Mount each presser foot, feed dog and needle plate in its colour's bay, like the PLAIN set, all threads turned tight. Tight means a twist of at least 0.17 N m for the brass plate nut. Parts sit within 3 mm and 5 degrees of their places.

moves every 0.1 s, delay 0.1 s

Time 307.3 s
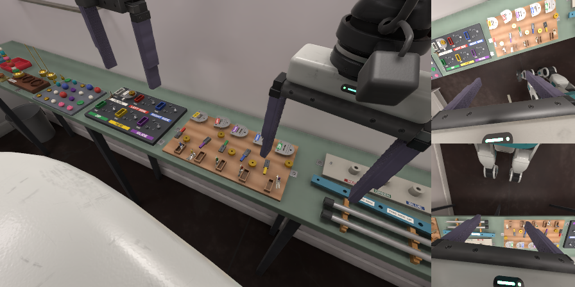C547 R533569299500600500418500558128e590517252 L454557351500600500582500442128e395497305 E536547

hold
B500500502
B501500507
B501500513
B502500520
L499500500 B502500527
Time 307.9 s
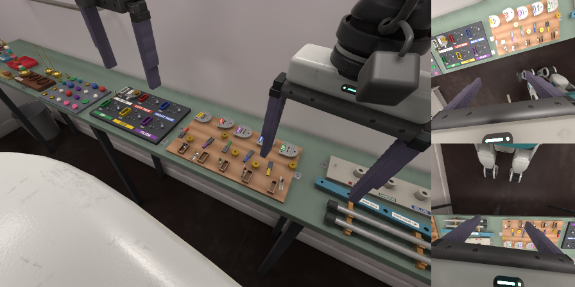C547 R533569299500600500418500557128e590517252 L453557351500600500582500443128e395497305 E536547

B503500534
R499500500 B503500539
B504500545
B505500551
L499500500 B505500556
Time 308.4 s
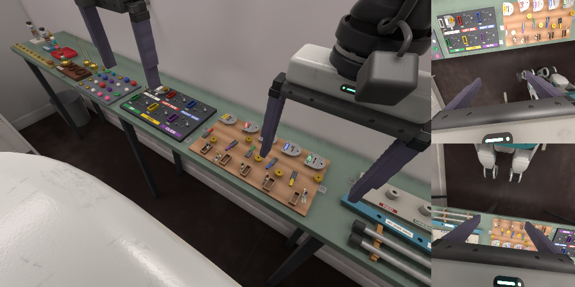C547 R535568300500600500417500556128e594516252 L455556350500600500583500444128e399496305 E536547

R500500501 B505501561
B506501566
R499500500 B506500570
B506500573
L500500499 B507500576
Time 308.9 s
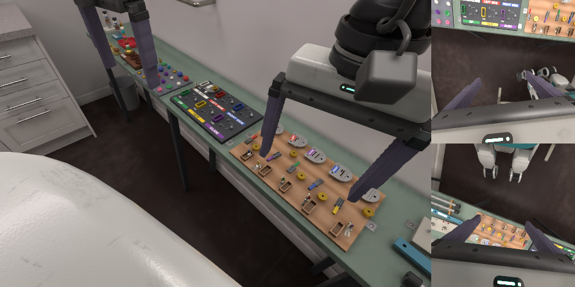C547 R535569300500600500417500556128e594518252 L455557351500600500583500444128e399498306 E536547

B507501579
B507501581
L499500500 B507501583
B508500584
B508500584
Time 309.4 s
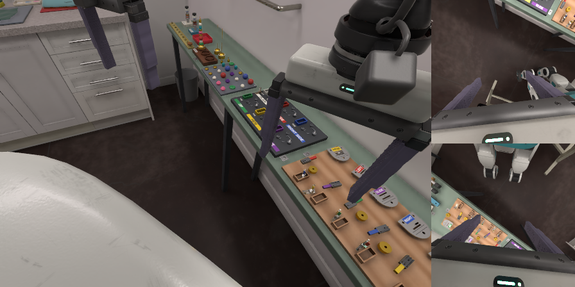C547 R531564299500600500417500556128e590512250 L450552349500600500583500444128e395493304 E536547

B507501584
B507501583
B507500582
R500500500 B507500581
B507501579
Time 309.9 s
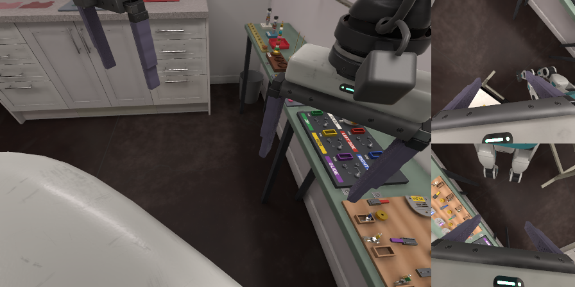C548 R533567302500600500417500555128e593515254 L452555352501600500583500445128e397496307 E536547

B507501576
B506500572
B506500568
L501499499 B506500565
B505501560
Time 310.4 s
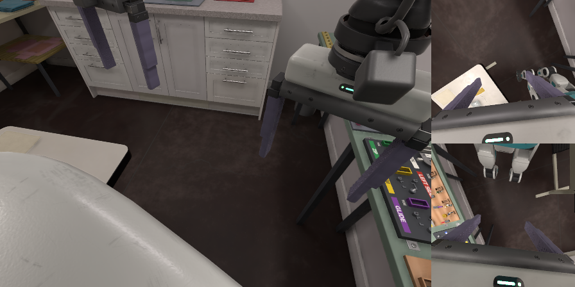C546 R532567300500600500417500556128e591515253 L452555351500600500583500444128e395496306 E536547

B505501555
B504500550
B504500544
L501500500 B503500538
R501500500 B503500532
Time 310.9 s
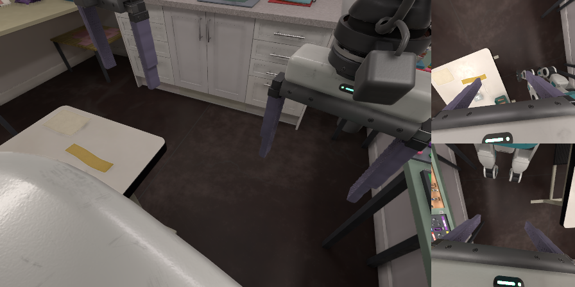C547 R535566297500600500418500557128e593515249 L455554348500600500582500443128e398495303 E536547

B502500526
B502500519
B501500512
L501500500
B504500501
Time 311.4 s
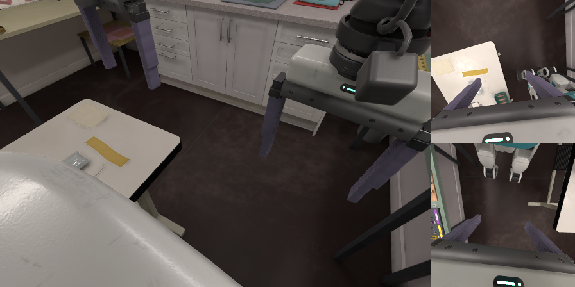C547 R537570297500600500419500559128e594518250 L458558350500600500581500441128e399499304 E536547

B511500502
B521500504
R501501501 B530500505
B538500506
B546500507
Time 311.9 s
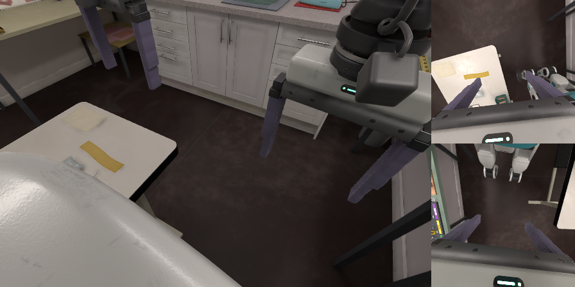C547 R534568303500600500418500557128e590516256 L454556355500600500582500443128e394497308 E536547

B553500509
B558501510
B563501511
B566501511
B568501511
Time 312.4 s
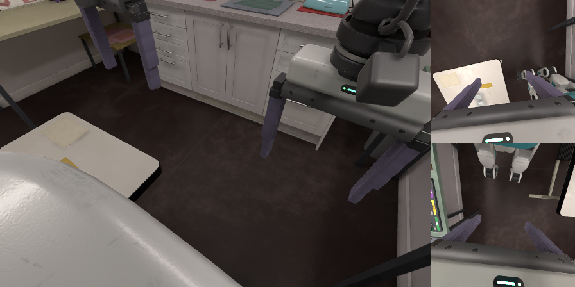C547 R535569302500600500418500557128e591518252 L456557354500600500582500443128e395498305 E536547

B569501511
B569500512
B567500511
B564501511
B559501510
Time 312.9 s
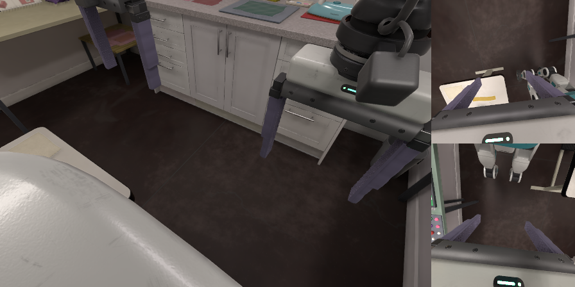C547 R536568299500600500418500558128e591516249 L457556352500600500582500442128e396496303 E536547

B554501509
B548500508
B541500507
B533500505
B524500504
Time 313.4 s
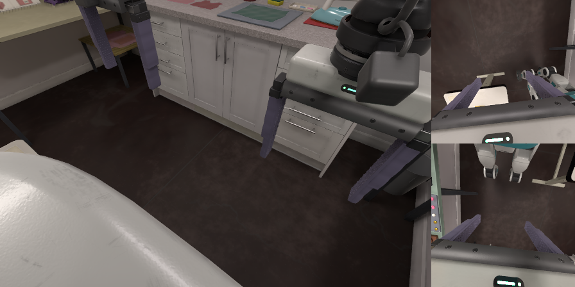C548 R535568297500600500419500558128e591516248 L456556350500600500581500442128e396496303 E536547

B514500503
B506500501
B501500496
B500500489
B501500481
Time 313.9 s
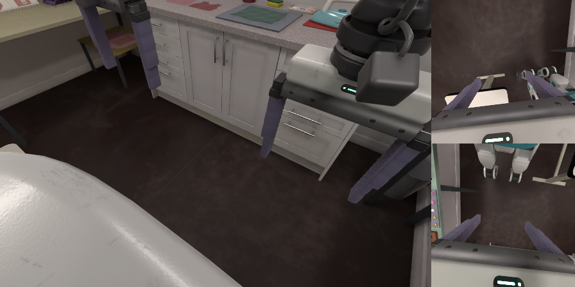C548 R535569296500600500419500558128e592518250 L456557349500600500581500442128e397498303 E536547

B503500474
R501500500 L501500501 B504500467
B504500459
L501500500 B505500452
B505500447
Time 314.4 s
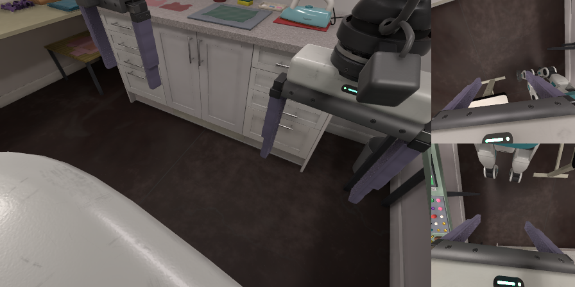C548 R539569297500600500420500560128e595517251 L461557351500600500580500440128e400497305 E536547

L501500500 B505500441
L501500500 B506499436
B507499431
R501500500 B507500427
R501500500 B507500423
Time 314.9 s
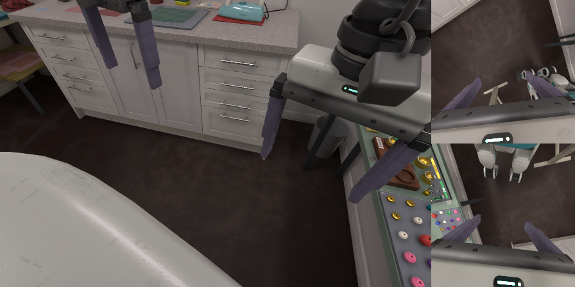C547 R536568297500600500420500561128e590517252 L459556353500600500580500439128e395496306 E536547

B507499421
B507499419
B507499418
L500500500 B507500417
B507500417
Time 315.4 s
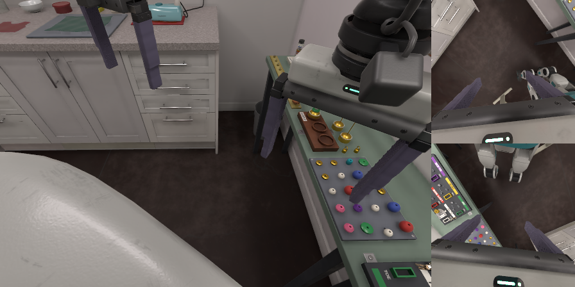C547 R539568296500600500421500561128e593517250 L463556352500600500579500439128e398496306 E536547

B508499417
B508499419
B507500422
B506500425
B506499428
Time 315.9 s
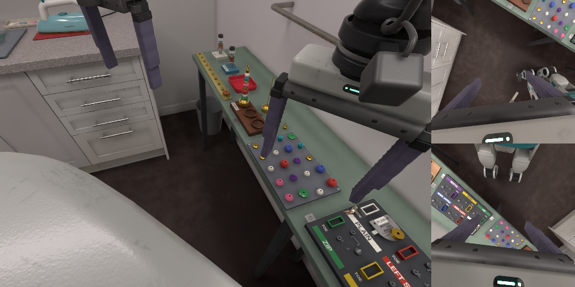C547 R539569293500600500420500560128e593518248 L461557348500600500580500440128e398497302 E536547

B506499432
B506500437
B506500443
L499500500 B505500449
B504500455
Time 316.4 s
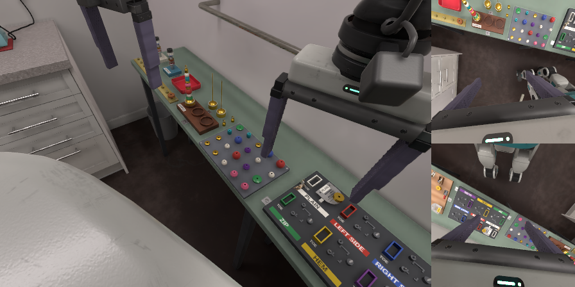C547 R540569295500600500420500560128e595518248 L463557350500600500580500440128e401497304 E536547

B503500462
R499500500 L499500500 B503500469
L499500500 B502500476
B501500484
R499500500 L499500499 B501500492
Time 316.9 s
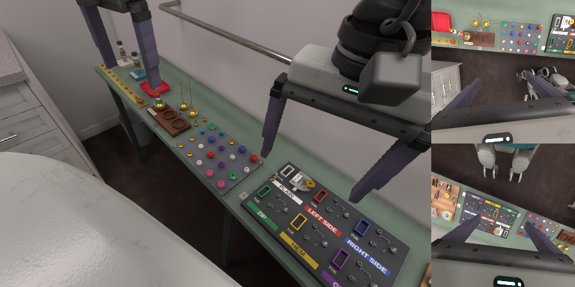C547 R538569299500600500419500559128e594517253 L460557353500600500581500441128e399497307 E536547

hold
hold
hold
hold
hold
E498500
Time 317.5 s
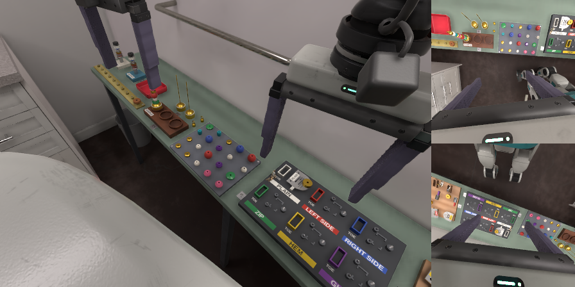C547 R537569300500600500419500558128e594517253 L459557352500600500581500442128e399497307 E536547

E485501
E461502
E429504
E398506
E372508
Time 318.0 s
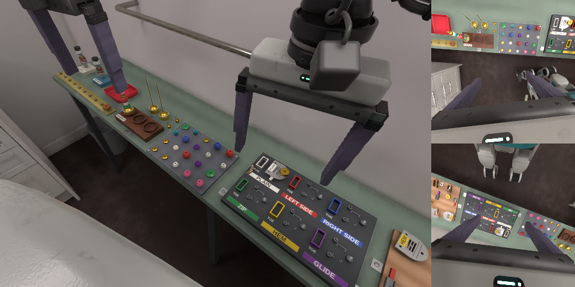C548 R523572299500600500411500546128e586521261 L438560340500600500589500454128e385501287 E525548

E355509
E347510
E349510
E362509
E383507
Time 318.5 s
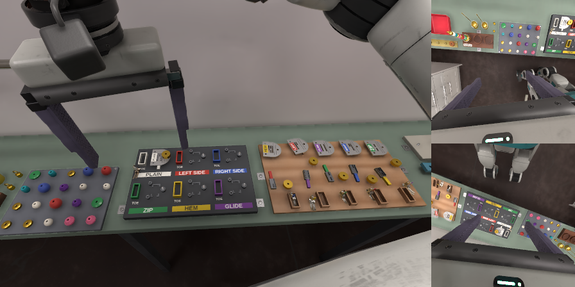C550 R468567301500600500404500472128e540515317 L378555271500600500596500528128e377495196 E480551

E413505
E447503
hold
hold
hold
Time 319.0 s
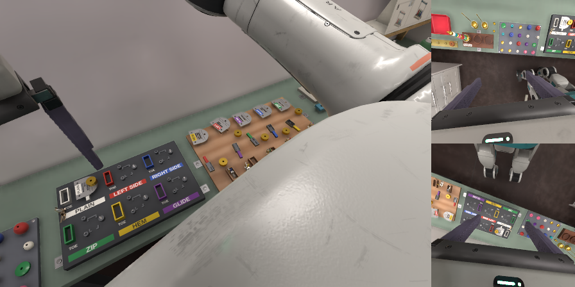C552 R440567280500600500425500434128e498515325 L371555215500600500575500566128e402495147 E458552

hold
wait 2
R503500502
R509500505500500500495e510495506
R521500513e522495515
R534500522
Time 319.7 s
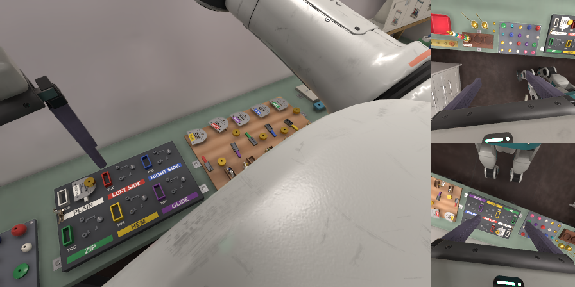C552 R442567281500600500426500433127e499514326 L372555214500600500574500567128e403495146 E458552

R544500528500500500495
R550501532e555496526
R553502533500500499495e561495522
R554504533e562503518
R554513534500500499495
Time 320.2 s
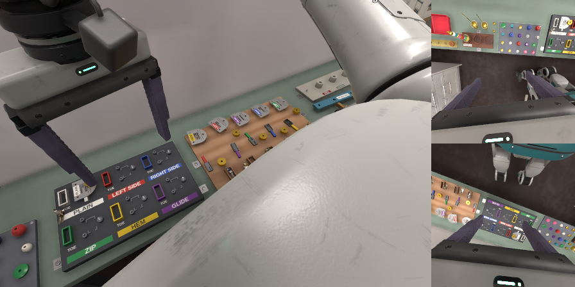C552 R468568297499600500426499433113e525514339 L372555214500600500574500567128e403495146 E458552

R553522534
R553530534500499499495
R553533533
R553534533500500499495
R553534533
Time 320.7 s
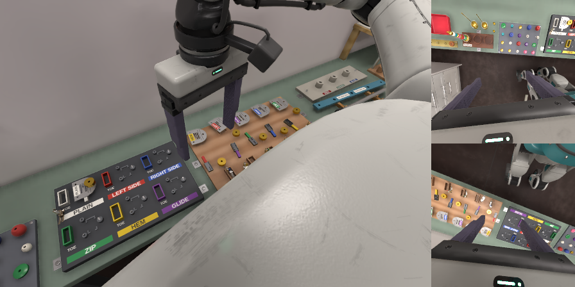C552 R496582315499600499426499432098e562526343 L372555214500600500574500567128e403495146 E458552

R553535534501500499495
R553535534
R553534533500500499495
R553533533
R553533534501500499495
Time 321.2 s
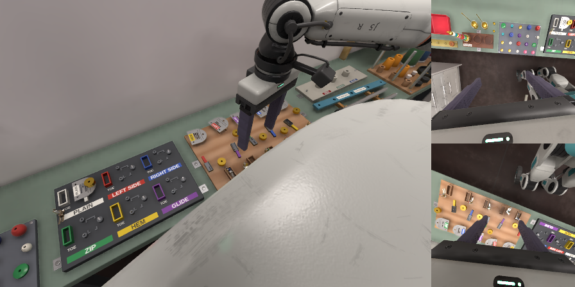C552 R525601333499600499426499432088e598535325 L372555214500600500574500567128e403495146 E458552

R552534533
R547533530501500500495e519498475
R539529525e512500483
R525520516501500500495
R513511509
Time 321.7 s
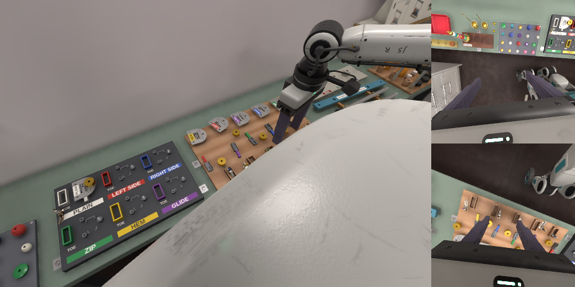C552 R550618349499600499426499432073e611533309 L372555214500600500574500567128e403495146 E458552

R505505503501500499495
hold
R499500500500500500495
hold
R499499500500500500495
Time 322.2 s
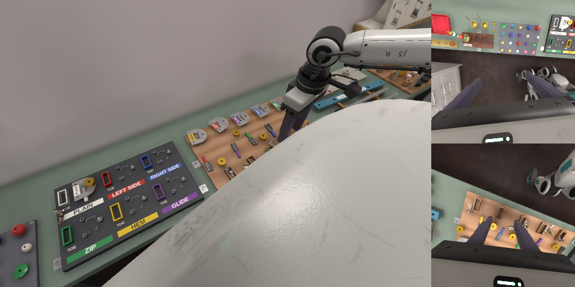C552 R552620350500600500427500432063e612533309 L372555214500600500574500567128e403495146 E458552

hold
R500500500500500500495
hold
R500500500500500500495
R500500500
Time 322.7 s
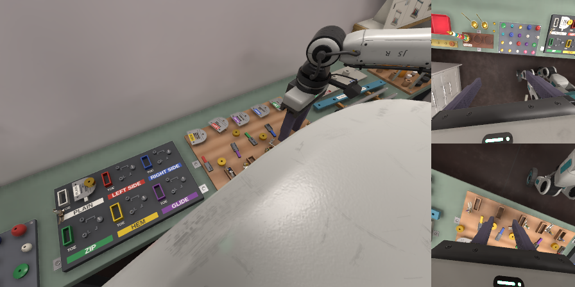C552 R552620350500600500427500432048e612533309 L372555214500600500574500567128e403495146 E458552

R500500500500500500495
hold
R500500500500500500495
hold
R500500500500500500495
